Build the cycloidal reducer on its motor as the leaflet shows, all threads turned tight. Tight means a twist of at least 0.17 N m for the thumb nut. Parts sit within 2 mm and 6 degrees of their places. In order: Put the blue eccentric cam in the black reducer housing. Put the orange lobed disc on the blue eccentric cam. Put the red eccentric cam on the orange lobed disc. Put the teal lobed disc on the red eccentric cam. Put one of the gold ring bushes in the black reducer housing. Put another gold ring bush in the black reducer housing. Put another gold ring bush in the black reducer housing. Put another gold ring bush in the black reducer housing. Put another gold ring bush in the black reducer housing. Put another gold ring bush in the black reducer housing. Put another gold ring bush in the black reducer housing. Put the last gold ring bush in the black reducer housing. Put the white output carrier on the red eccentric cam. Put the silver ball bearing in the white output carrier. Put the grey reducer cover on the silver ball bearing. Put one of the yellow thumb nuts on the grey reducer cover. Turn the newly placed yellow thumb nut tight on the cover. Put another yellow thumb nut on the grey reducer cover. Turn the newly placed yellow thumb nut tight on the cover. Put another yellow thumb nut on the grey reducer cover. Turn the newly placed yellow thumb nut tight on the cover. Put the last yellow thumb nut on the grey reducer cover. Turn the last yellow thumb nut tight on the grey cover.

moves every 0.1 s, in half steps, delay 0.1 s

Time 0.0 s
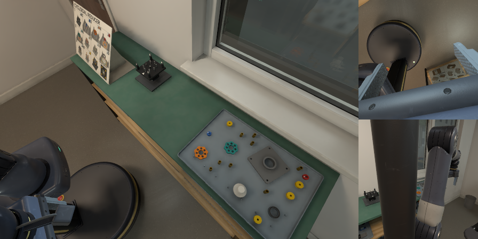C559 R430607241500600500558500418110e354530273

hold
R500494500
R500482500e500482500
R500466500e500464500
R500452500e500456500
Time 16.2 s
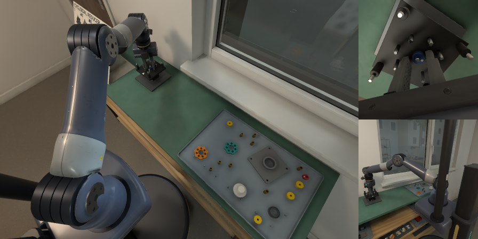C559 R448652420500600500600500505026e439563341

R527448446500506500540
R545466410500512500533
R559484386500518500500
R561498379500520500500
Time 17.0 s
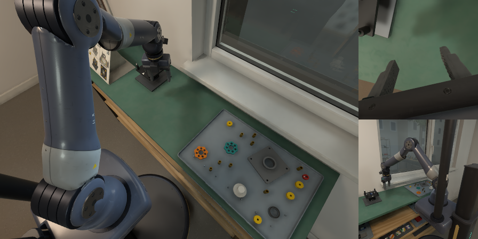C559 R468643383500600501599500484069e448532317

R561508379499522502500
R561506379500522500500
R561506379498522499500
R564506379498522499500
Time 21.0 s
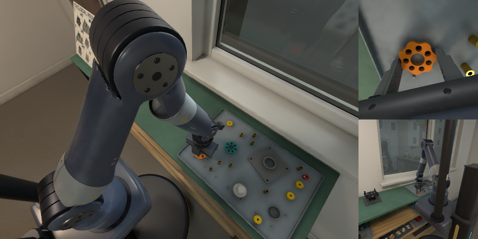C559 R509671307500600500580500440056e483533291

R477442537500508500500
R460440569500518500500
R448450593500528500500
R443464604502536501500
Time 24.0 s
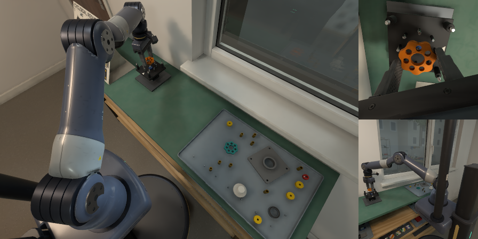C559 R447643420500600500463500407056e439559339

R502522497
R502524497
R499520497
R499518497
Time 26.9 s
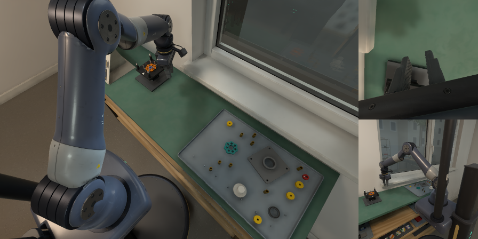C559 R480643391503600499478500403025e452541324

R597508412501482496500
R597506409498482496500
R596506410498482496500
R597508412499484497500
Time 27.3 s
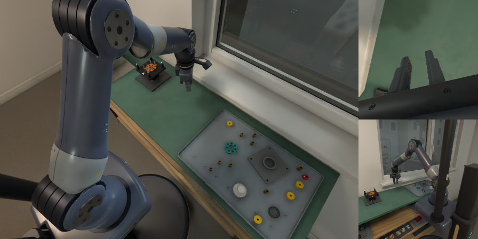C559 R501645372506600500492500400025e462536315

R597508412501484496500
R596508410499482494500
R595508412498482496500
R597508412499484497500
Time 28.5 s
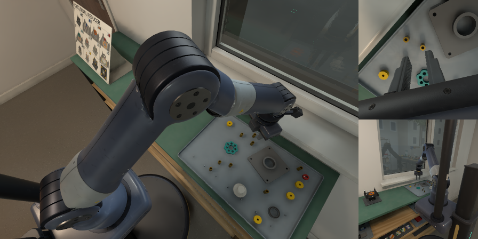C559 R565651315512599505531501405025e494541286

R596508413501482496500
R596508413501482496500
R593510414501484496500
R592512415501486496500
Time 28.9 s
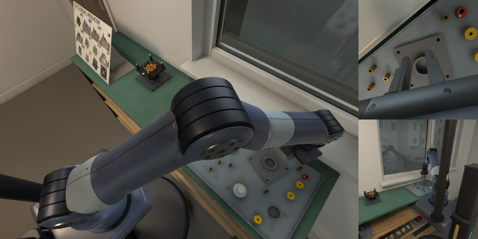C559 R587653296514599507543501410025e505551276

R585518423501488496500
R565526441
R541528462
R518524481
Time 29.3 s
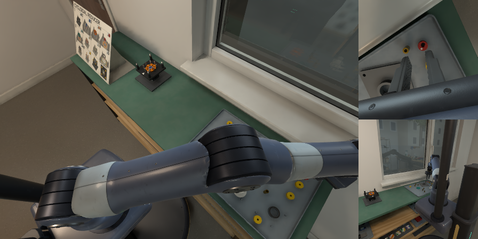C559 R603658281515599509550500413025e515568267

R503516495
R499512502
R497508501500498500500
hold
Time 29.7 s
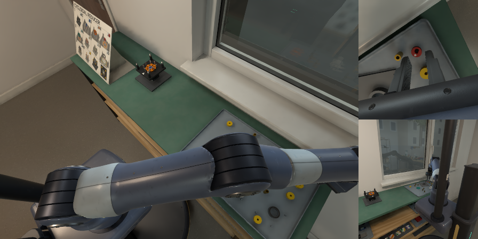C559 R605662280515598509550500413025e517574266

hold
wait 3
R496496502
hold
hold
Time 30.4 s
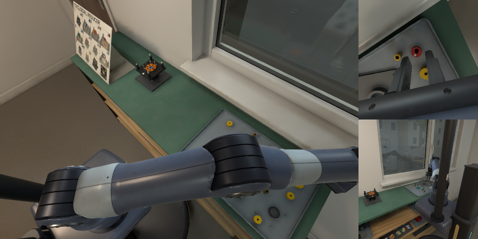C559 R605662280515598509550500413025e517574266

hold
R501508503
R501518506
R499522504
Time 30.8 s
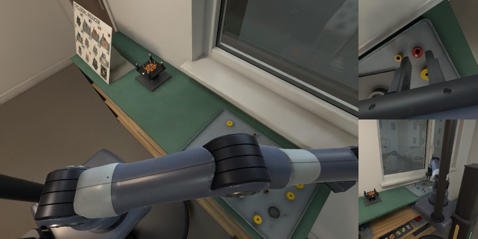C559 R605664281515599509550500413025e517574267

R501520503
R499522502
R497520501
R498516499
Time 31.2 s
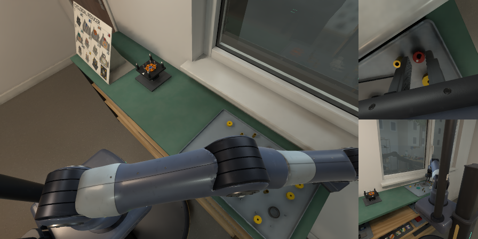C559 R605669281515599509550500413025e518578267

R498512499
R498506499
hold
hold
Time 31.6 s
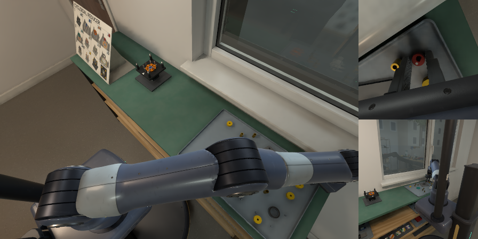C559 R605671281515599509550500413025e518580267

R497496501500500500475
hold
R498498499
hold
R498498499
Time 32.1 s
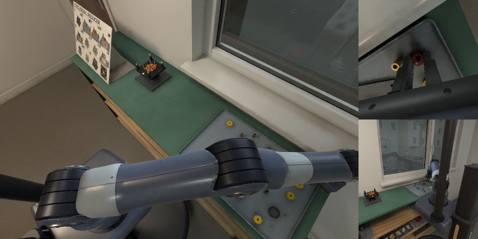C559 R605671281515599509550500413019e518580267

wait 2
R496476502
R487454508
R460442533500502500500
R430444559500504500500
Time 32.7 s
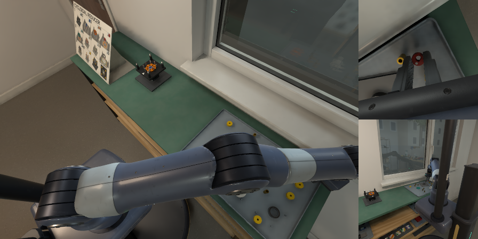C559 R603665283515598509550500413019e517576267

R411454577500508500500
R402470583500510500500
R398480588500512500500
R398482588499512502500
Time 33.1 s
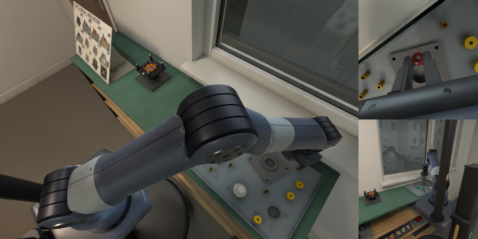C559 R584657300516598508544500410019e507555276

R399482586501512503500
R399482586502512501500
R399484586500510500500
R399484586500510500500
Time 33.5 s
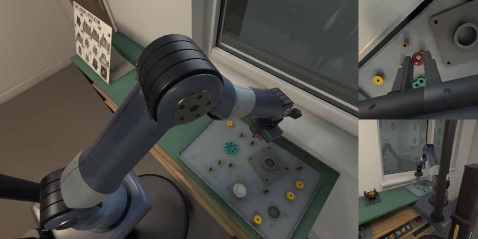C559 R562653319517598506536500407019e495542286

R401482587502512501500
R399482586502512501500
R399484586500512500500
R401484587500512500500
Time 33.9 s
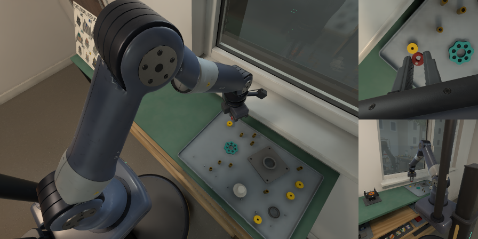C559 R540650338517598505527500404019e482535296

R401484587501510503500
R401482587502510501500
R402482586502512501500
R399482586502512501500
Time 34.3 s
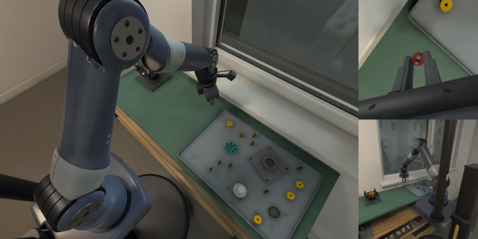C559 R519646358517598503519500402019e470532305

R401482584500512500500
R401484584500512500500
R402484586502512501500
R401482587502512501500
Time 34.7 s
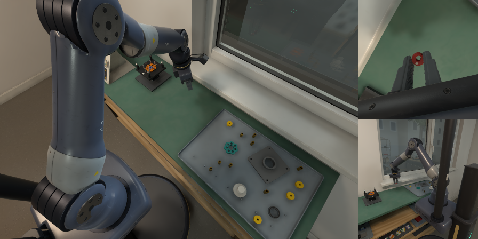C559 R497643377518598501510500400018e459533313

R402482586502510501500
R402482586500510500500
R402482586500512500500
R402484586502512501500
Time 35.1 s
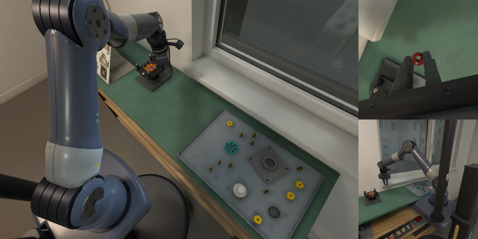C559 R475639396518598500501499400018e448538323

R402486586502510501500
R404488582502510501500
R417500571
R436512553502502501500
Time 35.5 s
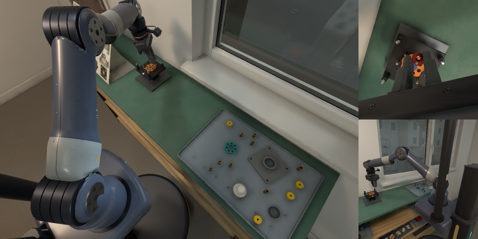C559 R454637415518598499493500400018e438550334

R465520529
R488520511
R497514501500500500500
R499510497
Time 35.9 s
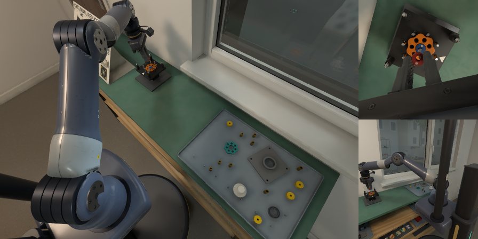C559 R447641421517599499493500400019e434560340

hold
hold
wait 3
R502498497
R503498495
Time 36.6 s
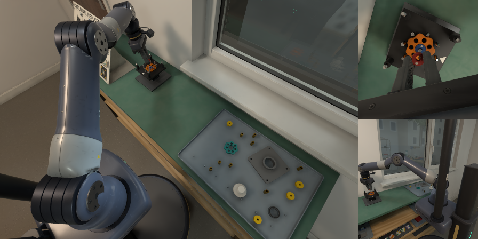C559 R447642421517598498493500400019e434561340

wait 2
R499498497
hold
R499510497500502500500
R499530497500504500500
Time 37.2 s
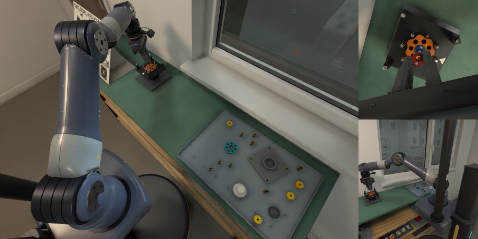C559 R447642421517598498493500400019e434560340

R499538497500504500500
R501530496
R501520496
R501514498
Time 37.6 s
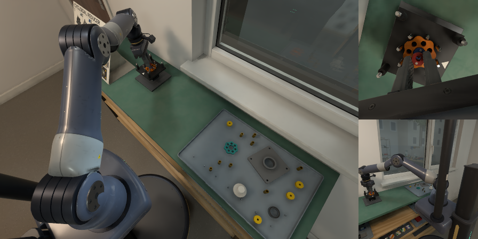C559 R447649421517598498491499400019e434563341

R501508498
R499502497
hold
hold
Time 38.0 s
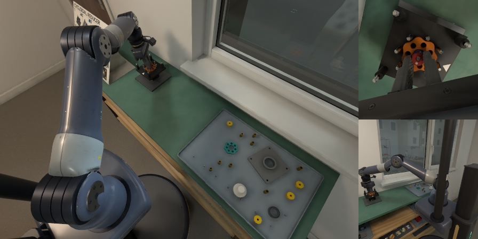C559 R447652421517598498490500400019e434564342

R499500497500500500510
R499500497500500500507
hold
R501496498
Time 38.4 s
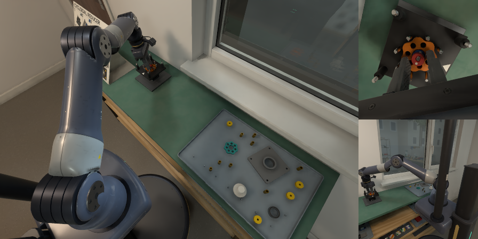C559 R447652421517598498491499400026e434565342

R501488498
R499472497
R511456484502500501540
R532450461502500501540
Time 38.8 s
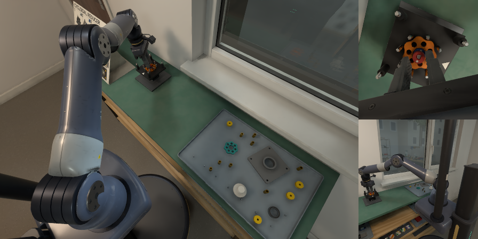C559 R448648420517598498491500400026e434563341

R554460435502500501540
R572480413501500503533
R580498402499500504500
R585508398499500504500
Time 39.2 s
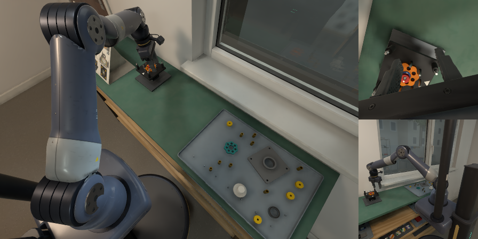C559 R461642406515599499491500400059e439548332

R585510398499500504500
R584510400499500504500
R584510400499500504500
R584512400499500504500
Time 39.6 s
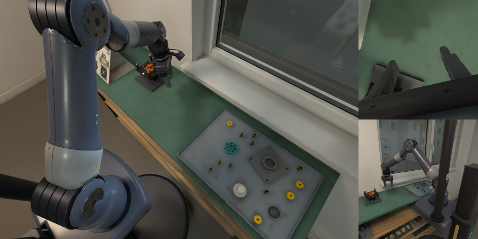C559 R479645384512599499491500400069e449536321

R583510401501500506500
R585510398501500506500
R585512398499500504500
R583512401499500504500
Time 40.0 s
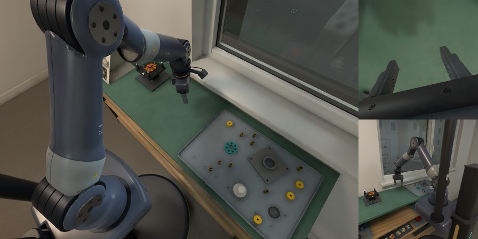C559 R498647363508600500491501400069e460531310

R584512400499500504500
R585510398499500504500
R583510401499500504500
R583512401499500504500
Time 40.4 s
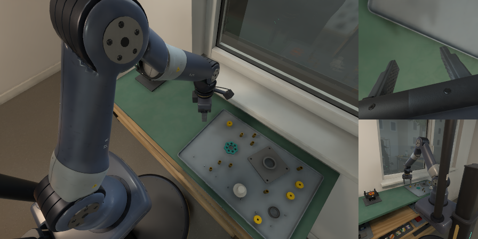C559 R516650341504600500491500400069e471530300

R583514401
R583516401501500503500
R573520412501500503500
R558528430
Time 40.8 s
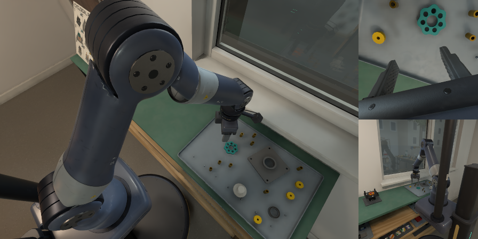C559 R534654320501600501491501400069e482532291

R536530455
R518524478
R506518492
R500514500
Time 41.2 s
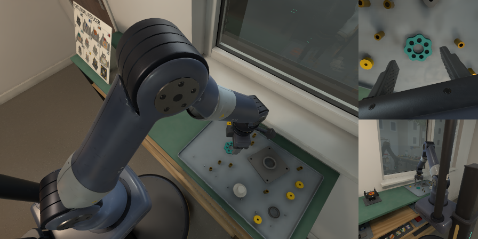C559 R541660311500600500491500400069e490537286

R499508502
hold
R498500499
hold
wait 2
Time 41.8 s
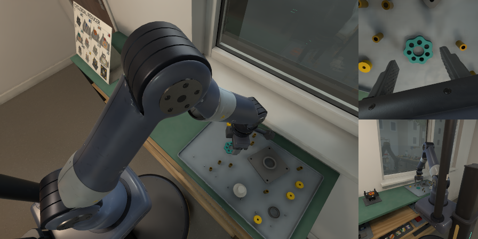C559 R541661312501600500491500400069e491538287

hold
R497500501
hold
R498500499499500502500
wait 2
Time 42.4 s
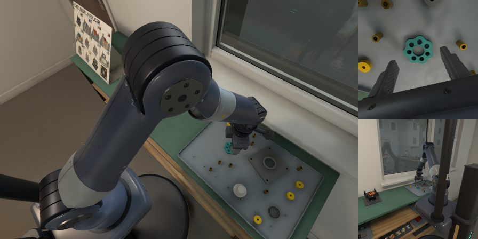C559 R541662312500600500491500400069e491538287

R498522499
R498544499
R500542500
R500526500
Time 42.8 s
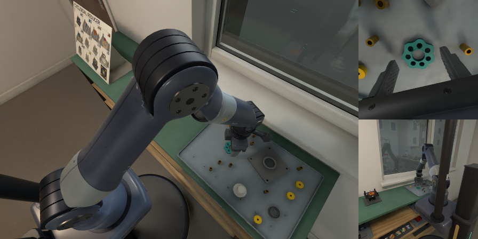C559 R541668312500600500491499400069e493542288

R498516499
R498512499
R498506499
hold
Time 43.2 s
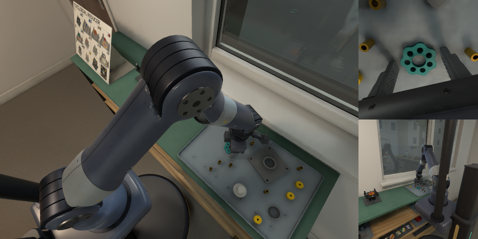C559 R541672312500600500491500400069e495544289

hold
R498498499501500498460
R498498499501500498460
R500498500500500500460
R500498500500500500460
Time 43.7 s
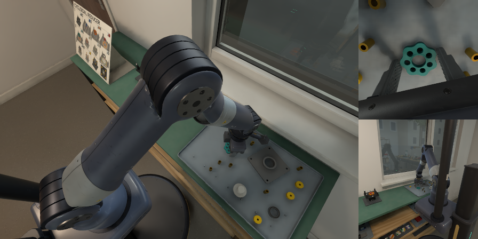C559 R541672312500600500491500400057e495544289

R498500499500500500490
R499500497500500500490
R499498497500500500490
hold
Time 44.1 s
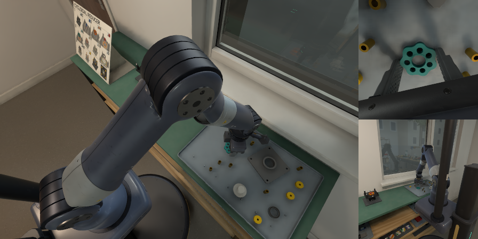C559 R541672312500600500491500400056e495545289

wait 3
R497478501
R493456507
R470444533500502500500
R445442559
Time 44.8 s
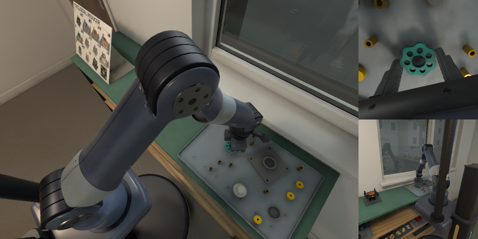C559 R541667313500600500491500400056e493542289

R428452579500504500500
R422464589502508501500
R418472594502508501500
R415476595500508500500
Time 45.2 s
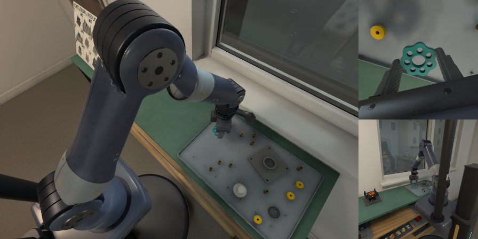C559 R527657329501600500487500401056e481534295

R416478593500508500500
R417476596502508501500
R418476594502508501500
R419476593502508501500
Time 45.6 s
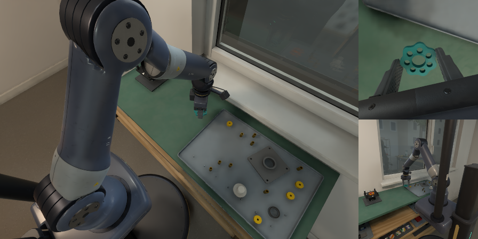C559 R508652350501600500481500402056e470532305

R419478593502508501500
R419478593502508501500
R418476594502508501500
R418476594502508501500
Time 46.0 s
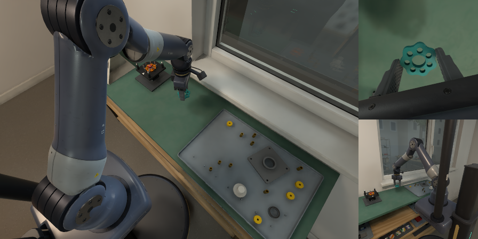C559 R491647371500600500475500403056e460533313

R418476594500508500500
R419476593500508500500
R418476594502508501500
R418478594502508501500
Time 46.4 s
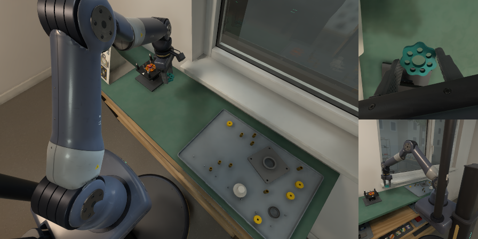C559 R472642392501600499469499405056e450539323

R419480593502508501500
R422484589502506501500
R433496576502504501500
R450510555
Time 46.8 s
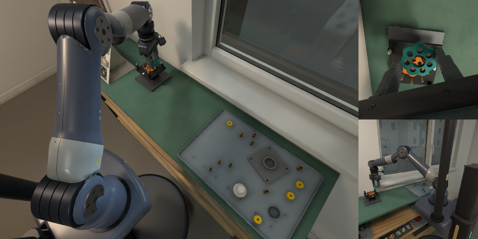C559 R455638412500600500464500407056e442550333

R474516531
R490516510
R499512502
R499510497
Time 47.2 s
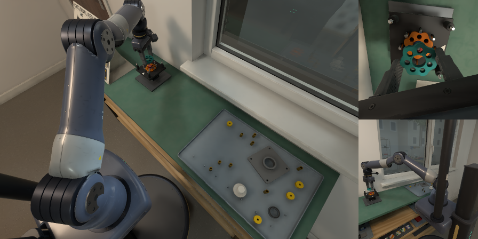C559 R448641421500600500463500407056e439559339

R499506497
hold
hold
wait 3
R502496494
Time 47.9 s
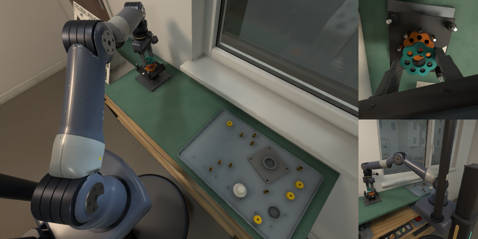C559 R447643421500600500463500407056e439560339

hold
hold
hold
R501510498500502500500
R501522498
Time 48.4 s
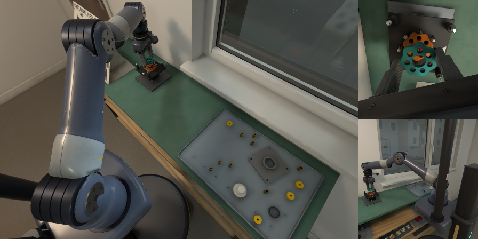C559 R448643420500600500463500407056e439559339

R501524498
R501516498
R499512497
R499514497
